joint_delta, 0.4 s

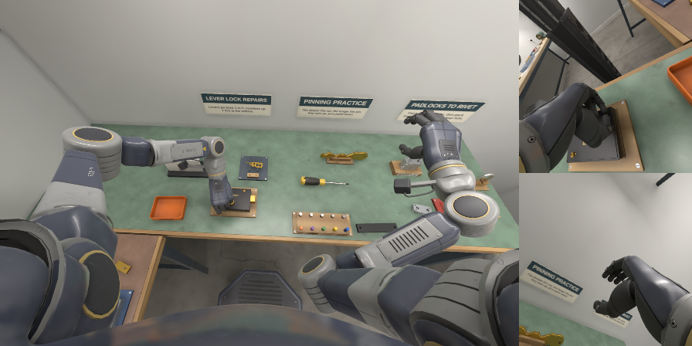R joints -38 17 89 123 50 -66 -53, 479 -358 354, 77 -4 -64, 64 -3 77, 50, tips 15 14 124, 21 79 126, 4 79 125, -12 80 122, -28 82 109. L joints 26 69 -121 59 -65 79 42, 390 168 34, 0 1 -100, 97 24 0, 0, tips 17 -36 106, 19 -55 108, 7 -44 69, -10 -40 60, -21 -39 55. Torso joints 773. Base. Head 3 58. Camera 102 4 739, 53 3 -85, 5 -100 0

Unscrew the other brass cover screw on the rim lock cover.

R500501499500499500500500t500500500i500500500m500500500r500500500l500500499 L709483492627547260835500t501492496i502509495m500500496r500499498l500499497 B500500500
